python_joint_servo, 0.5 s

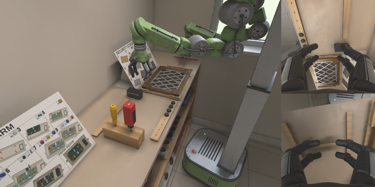R joints 0 -29 79 53 47 -130 -49, 459 -195 70, 0 0 -100, -10 100 0, 36, tips 18 -26 131, 18 26 131, -18 26 131, -18 -26 131. L joints 42 -6 90 32 111 158 -105, 411 493 216, 0 -1 -100, 100 9 0, 58, tips 18 39 147, 18 -35 147, -18 -35 147, -18 35 147. Torso joints 787. Base. Camera -119 1158 676, 52 -64 -56, -79 -61 -3
right.servo_j([-0.006, -0.501, 1.384, 0.920, 0.814, -2.261, -0.848])
right.gripper.move(0.036)
right.move_thumb(0.018, -0.026, 0.131)
right.move_index(0.018, 0.026, 0.131)
right.move_middle(-0.018, 0.026, 0.131)
right.move_ring(-0.018, -0.026, 0.131)
left.servo_j([0.734, -0.106, 1.575, 0.563, 1.946, 2.764, -1.841])
left.gripper.move(0.058)
left.move_thumb(0.018, 0.039, 0.147)
left.move_index(0.018, -0.035, 0.147)
left.move_middle(-0.018, -0.035, 0.147)
left.move_ring(-0.018, 0.035, 0.147)
torso.move(0.787)
base.move(0.000, 0.000, 0.000)

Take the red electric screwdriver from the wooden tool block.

right.move_thumb(0.018, -0.026, 0.132)
right.move_middle(-0.018, 0.026, 0.130)
left.servo_j([0.953, 0.155, 1.440, 0.454, 1.904, 2.804, -1.725])
left.gripper.move(0.050)
left.move_thumb(0.018, 0.034, 0.146)
left.move_index(0.018, -0.034, 0.147)
left.move_middle(-0.018, -0.034, 0.147)
left.move_ring(-0.018, 0.034, 0.147)
